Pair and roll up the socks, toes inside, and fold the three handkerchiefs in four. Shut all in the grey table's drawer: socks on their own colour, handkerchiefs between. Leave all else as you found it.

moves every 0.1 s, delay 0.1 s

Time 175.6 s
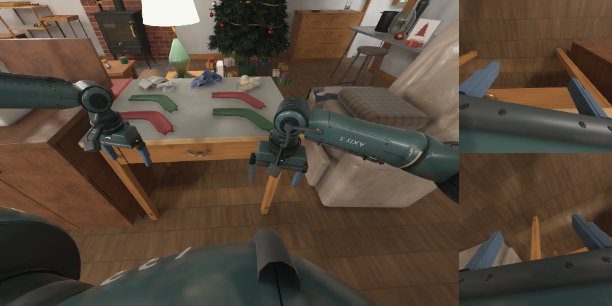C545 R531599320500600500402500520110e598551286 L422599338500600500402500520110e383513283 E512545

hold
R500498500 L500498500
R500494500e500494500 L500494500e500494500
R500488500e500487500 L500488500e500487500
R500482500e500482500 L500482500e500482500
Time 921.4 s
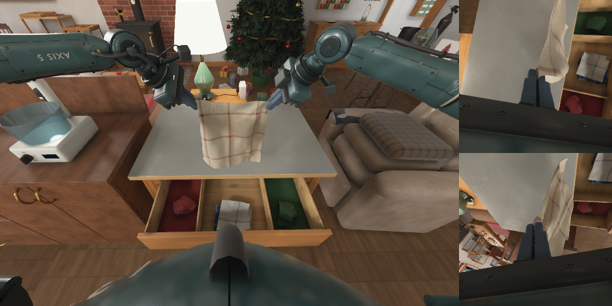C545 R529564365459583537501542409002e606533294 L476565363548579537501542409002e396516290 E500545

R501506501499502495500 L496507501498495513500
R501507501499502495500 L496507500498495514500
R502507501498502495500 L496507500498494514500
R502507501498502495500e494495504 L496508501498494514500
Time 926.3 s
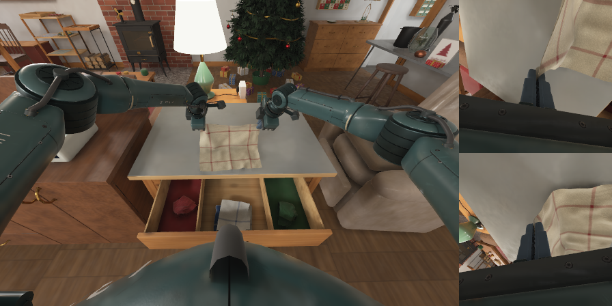C545 R530605396478585548501550413002e581548306 L470606394493587549502549413002e434531309 E500545

R500508507502500500500 L500508507502500501500
R500506505 L500506505
R499503503 L500503503
L500501501
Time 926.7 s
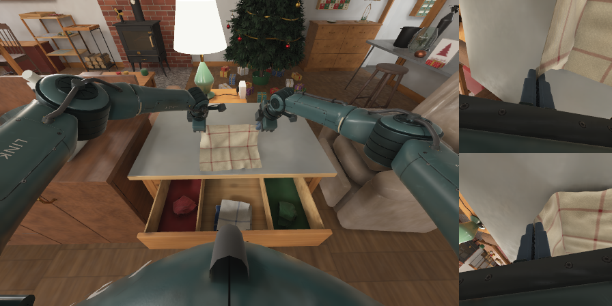C545 R530608399478584550501551414002e578550307 L470610397492586551501551414002e437535310 E500545

hold
hold
hold
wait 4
R501502495501500500500 L500502495
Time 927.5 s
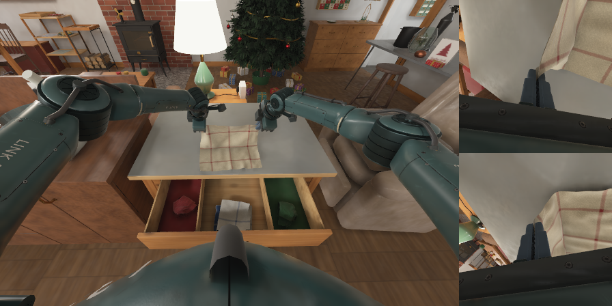C545 R530608399478584550501551414002e578550307 L470610397492586551501551414002e437536310 E500545

R501504490 L500504488501500500500e487496498
R500505487502500500500 L501504484502500500500e482497497
R500506485 L500505483
R500507484502500500500 L500506483502500500500
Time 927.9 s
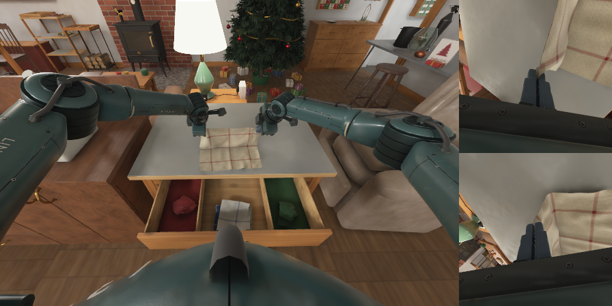C545 R530610394478583552501553415002e584551305 L471611391492585553501553415002e431534309 E500545

R500507485 L501506483
R500507487502500500500 L500507484502500500500e488501498
R500508489502500500500 L500508486502500500500e488506498
R500509489502500500500 L500509487502500500500e490506498
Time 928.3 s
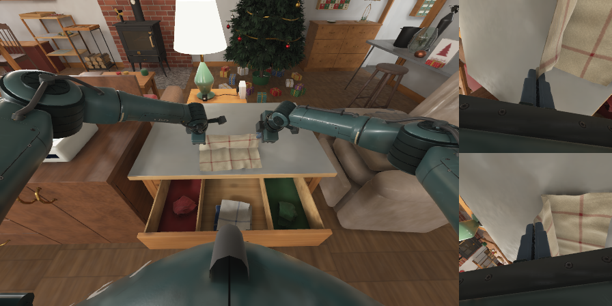C545 R530613388478581554501556417002e589552303 L471614384492583555502556417002e426534308 E500545

R501509490503500500500 L501509488503501500500e492503498
R500508490503499500500 L501508488503500500500e495502499
R499510490503499500500 L501510488503500500500e496503499
R500510490503500500500 L500511489503500500500e496504499
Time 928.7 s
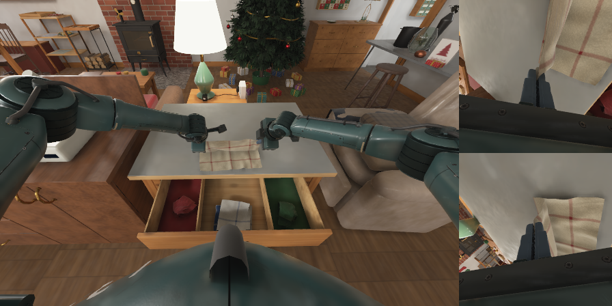C545 R530617384478579557501559419002e592553301 L471618379492581559501559419002e424535308 E500545

R500511489504500500500 L500511488503500500500e498504500
R500510489504500500500 L501511488504500500500
R500512488504500500500 L501512488504500500500
R499513488504500500500 L500513488504500500500
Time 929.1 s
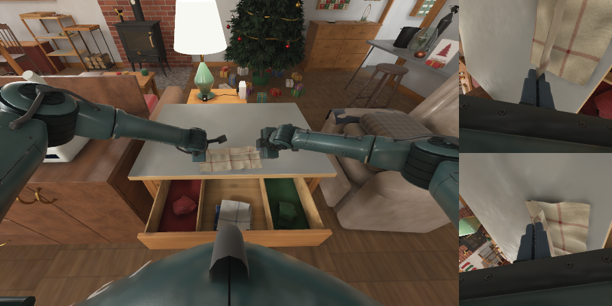C545 R530622379478576561501563422002e595557298 L471623374492577563501563422002e423537308 E500545

R500513488504500500500 L500512488504500501500
R500512489504500500500 L501512489504500501500
R499511490504500500500 L501512490504500500500
R500511492503500500500 L501511491503500500500
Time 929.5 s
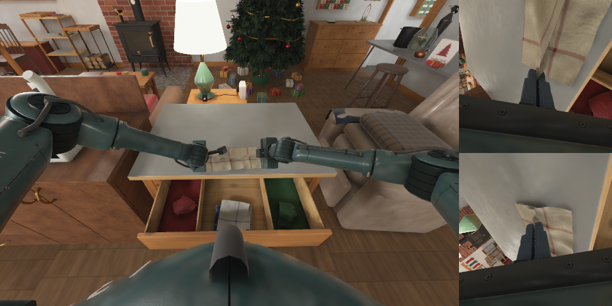C545 R530627374478572566501567426002e597562295 L472628369492574567501567426002e422541307 E500545

R500510493502500500500 L501510493502500500500
R500508494502500500500 L501509494502500500500
R500508494502500500500 L500508495
R500507496 L500507495501500500500
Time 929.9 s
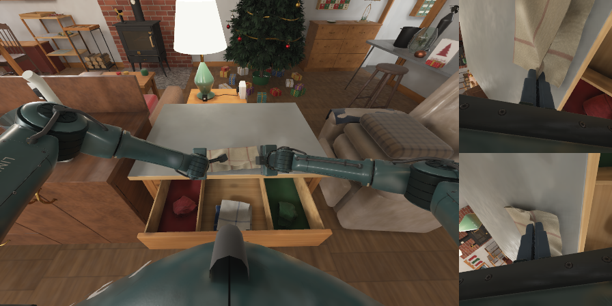C545 R530631371478570568501570429002e598566293 L472632366492571570501570429002e422545307 E500545

R499506497501500500500 L500505497501500500500
L500503499
hold
hold
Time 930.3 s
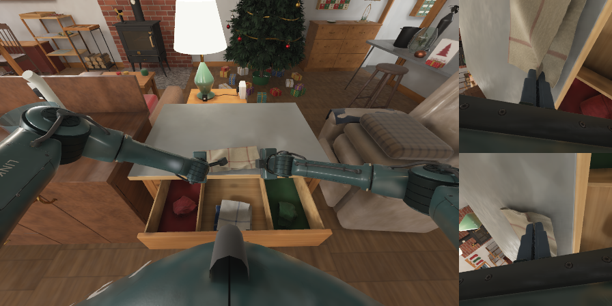C545 R530633370478569569501571429002e598568292 L472634365492571570501570429002e422547307 E500545

hold
R500500500500500500514 L501500500500500500514
hold
hold
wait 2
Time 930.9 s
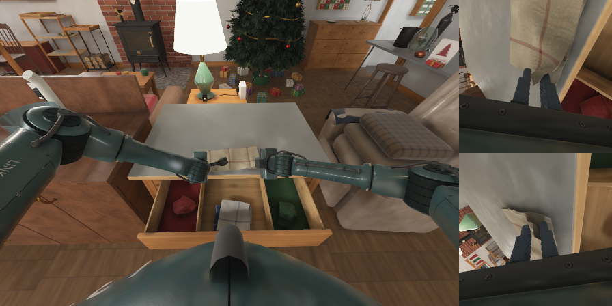C545 R530633370478569569501571429016e598568292 L472634365492571570501570429016e422547307 E500545

hold
R501499499 L499499499
R503499498 L497499499
R505498498 L495498498
R508499497 L492498497
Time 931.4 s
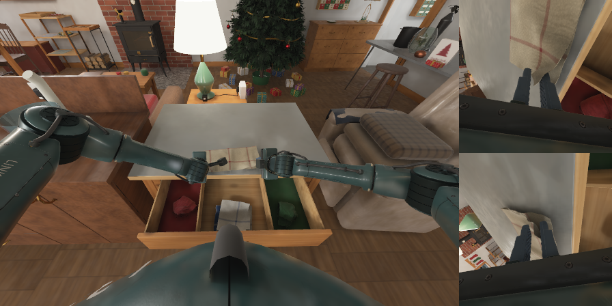C545 R531633370478569569501571429016e599568291 L471634365492571570501570429016e422547307 E500545

R511498496 L490498496
R512498495 L488498495
R512497496 L487497495
R511495498 L486495496
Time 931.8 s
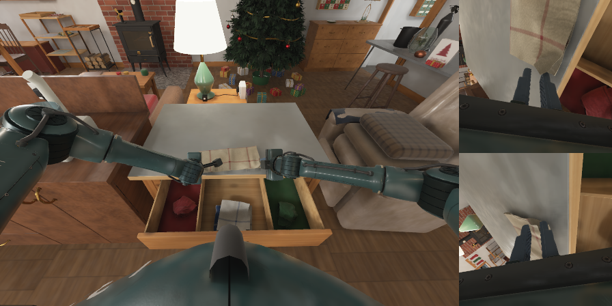C545 R535632368478569569501571429016e603566289 L467633363492571570501570429016e418546305 E500545

R510492499 L486492496
R510488500e509488498 L485489495
R510485500 L483486494e478496490
R510484500 L483484495
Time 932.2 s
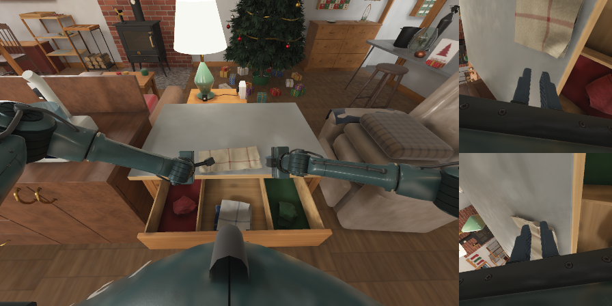C545 R540628368478569569501571429016e607563287 L460629360492571570501571429016e411543303 E500545

R509485499 L485485495
R507488500 L488487496
R505490500 L490490497
R503494500 L494495499
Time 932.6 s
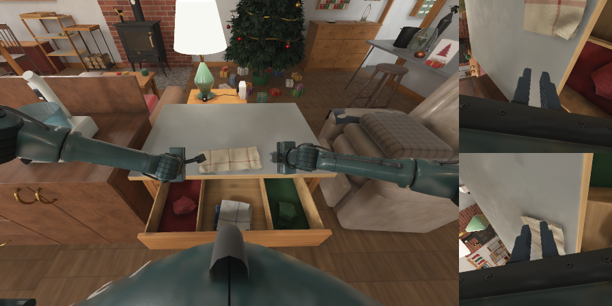C545 R543622367478569569501571429016e610559286 L454623359492571570501571429016e403540299 E500545

hold
L500500500
hold
R499500500500500500529 L500500500500500500492
R498501501498503501500 L501500501498500500500
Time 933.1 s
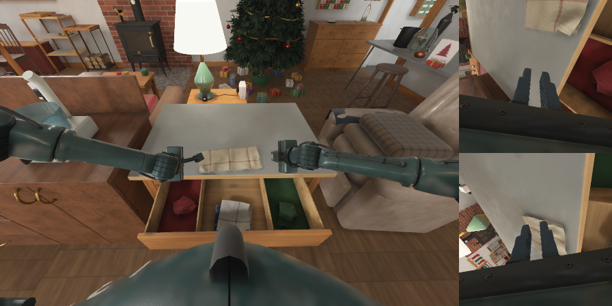C545 R544621367478569569501571429016e611558286 L453622358492571570501571429016e401539298 E500545

R498501502497507503500 L503501502496500499500
R497501504496509504500 L504501504495500499500
R497501504495510504500 L504501503495500500500
R497501504494511504500 L505501504494499500500
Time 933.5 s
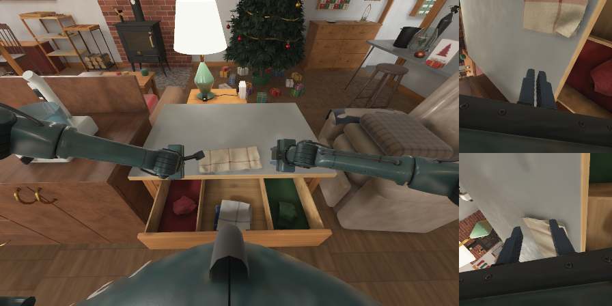C545 R543621368482571568493568427045e609559287 L454623359493574567502567426006e402538299 E500545

R496501504494512504500 L506502504493499499500
R496501504494513504500 L505501504492500498500
R495501504494513505500 L505501504492500498500
R495501505493514505500 L506502505492499499500e506501503
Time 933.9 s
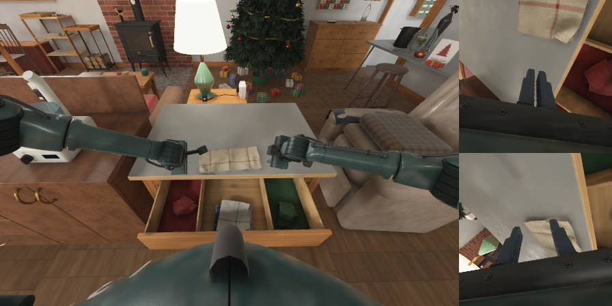C545 R541622370489576564475560424045e605560291 L456623361493581559503559419006e405536300 E500545

R496502505493515505500e486500511 L507502504492499499500e506505503
R495501505493515505500 L506502504491499499500
R495500505493515505500 L506502505491500499500
R495502505492515506500 L507503505491500499500
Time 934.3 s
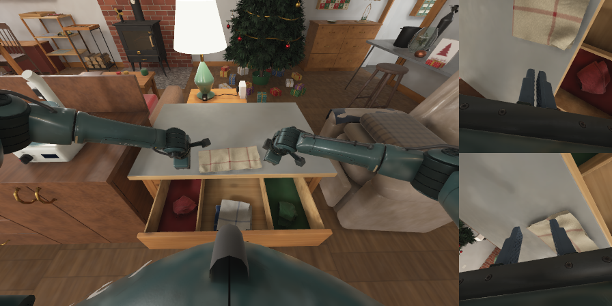C545 R539622372495582557454549426045e599560295 L459623363494587548505548413006e408536302 E500545

R495502505493515506500 L507502505491499498500
R495502505493515505500 L506502504492499498500
R494502505493515505500 L506502504492500499500
R494502505493515505500 L506503505491500499500
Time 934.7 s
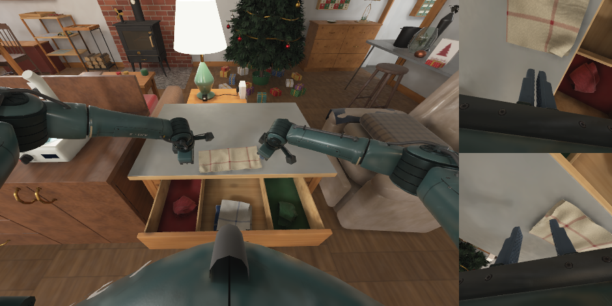C545 R537623374500588547434536434045e592561299 L462624365496593536507536407006e413537304 E500545

R495502505493514505500 L506503505492499499500
R495502505494513505500 L506503504493499499500
R495502504494513505500 L506504504492499499500
R494503504494513505500 L506505504492500499500
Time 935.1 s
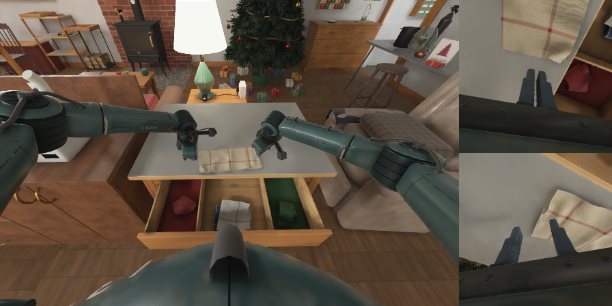C545 R535624377502593538419523446045e584562302 L465626367497597524508524403006e418540306 E500545

R494505505494513505500 L505506504493500499500
R493506505493513505500 L506507504493499499500
R493506505493513504500 L506508505492499499500
R492507506494513505500 L506510505492500499500
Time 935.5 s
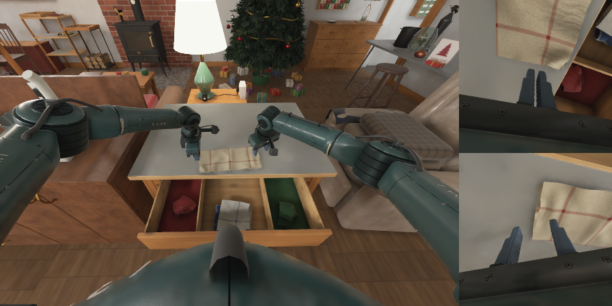C545 R532626379501596527408512462045e576563304 L467628369498599513509513401006e425545308 E500545

R493507505494513505500 L506510504493500499500
R493507504495512504500 L506509503494499499500
R493507504495511503500 L505509503494499499500
R495505504496509503500 L503507503495500499500
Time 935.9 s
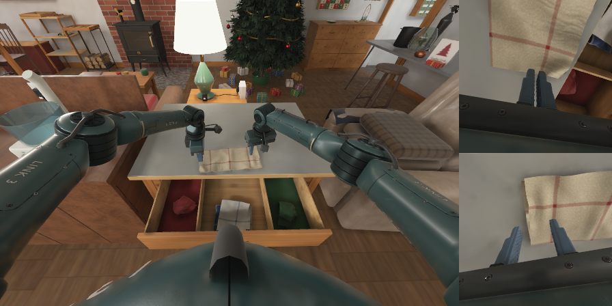C545 R529629381498598518402502480045e566564306 L470632371500600501510501401006e435551309 E500545

R496504503497506502500 L503505502497500500500
R499502501499503501500 L502503501499500500500
hold
hold
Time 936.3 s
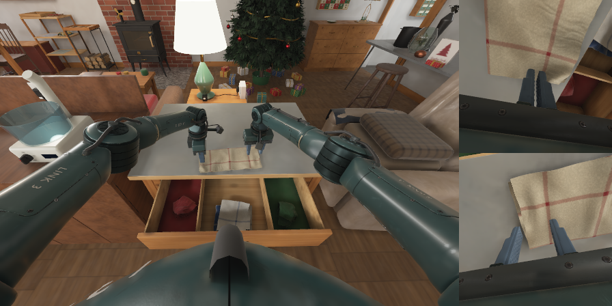C545 R527631382497599514401498489045e558563306 L471635372501600496510496401006e444555308 E500545

hold
L499503500
L499506500
L500508500
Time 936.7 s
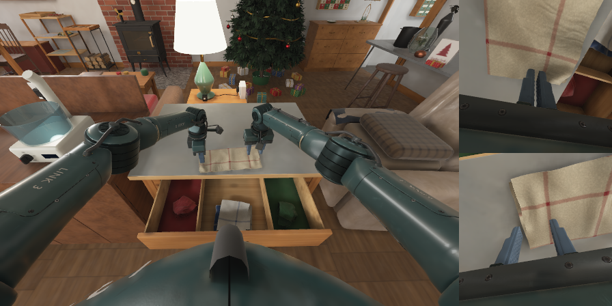C545 R527631382497599514401498489045e558563306 L471636372501600496510496401006e444556308 E500545

L500507500
hold
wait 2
L500501500
L500502500
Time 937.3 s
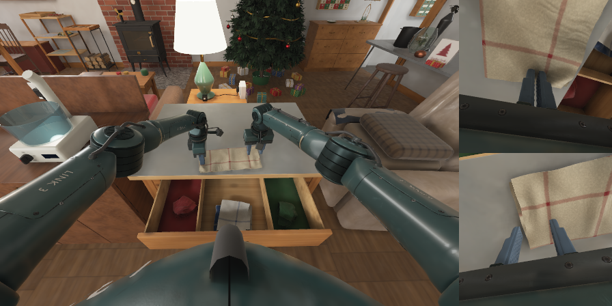C545 R527631382497599514401498489045e558563306 L471638372501600496510496401006e445558308 E500545

hold
L500502500
L500502500499500500500
hold
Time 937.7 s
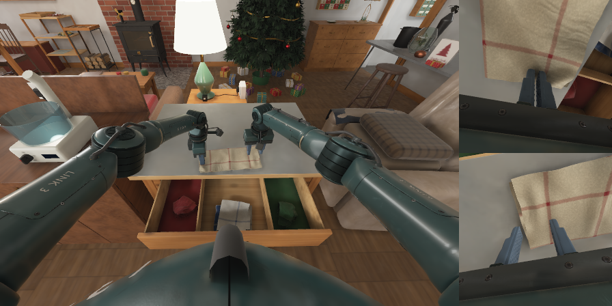C545 R527631382497599514401498489045e558563306 L471638372501600496510496401005e446558308 E500545

hold
L501502496500500500540
L501502493500500500540
L501502491500500500540
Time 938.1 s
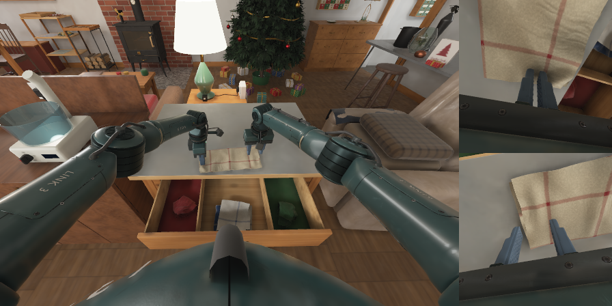C545 R527631382497599514401498489045e558563307 L471638370500600496510496401017e444557308 E500545

L500502492500500500540
L500502492500500500536
L500502492
L500502491
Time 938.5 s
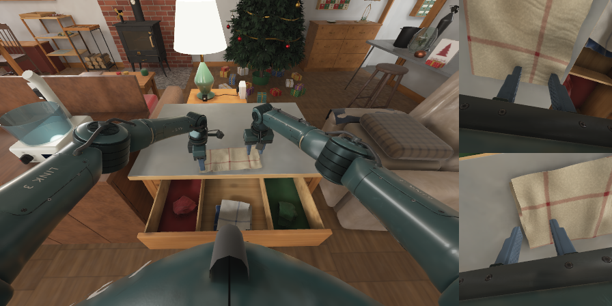C545 R527631382497599514401498489045e558563307 L472638367500600497510497401053e437555308 E500545

L500502492
L500502495
L500502497
hold
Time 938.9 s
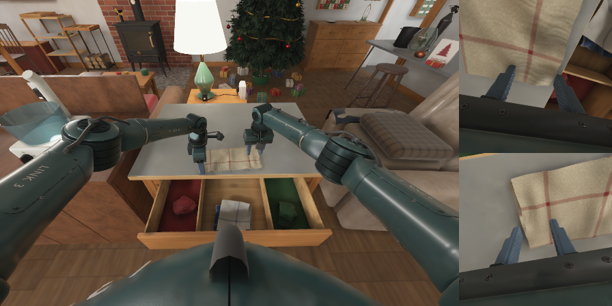C545 R527631382497599514401498489045e558563306 L472638365500600497510497401062e435554308 E500545

hold
L500496498
L500489498
L500483498
L499480497
